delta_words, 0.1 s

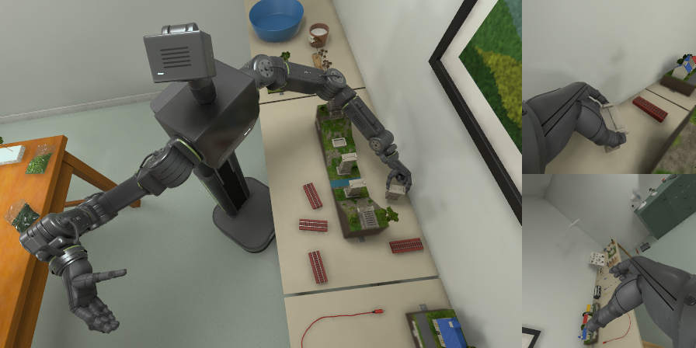R -332 517 -4, 98 10 -14, -16 22 -96, 81, tips 13 -10 103, 18 89 104, 3 90 105, -11 90 102, -24 88 86. L 443 989 389, -14 72 -68, -97 5 25, 36, tips 13 -7 105, 13 -72 106, 6 -38 53, -9 -35 48, -18 -35 43. Base. Camera 1115, -9 90 43, 100 10 0

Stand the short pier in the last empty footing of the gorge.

R away 1 tipaway 0 L left 25 up 41 away 43 tipnear 1 ccw 3 tipright 4 close 15t500481498i501518498m500500500r500500500l500500500 B500500500
